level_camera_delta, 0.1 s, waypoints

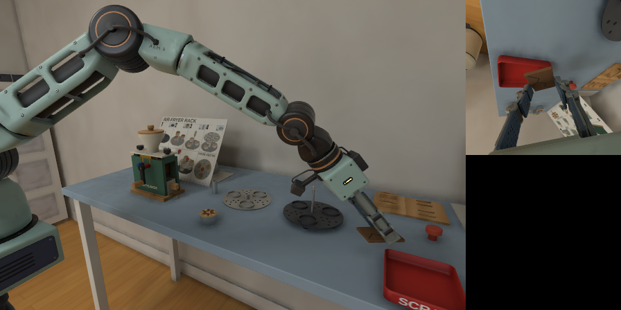R 295 270 448, 64 77 0, 0 0 100, 49. Base. Camera 373, -1 25 97, 100 2 0

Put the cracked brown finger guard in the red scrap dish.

R549524452500503499492 B500500500
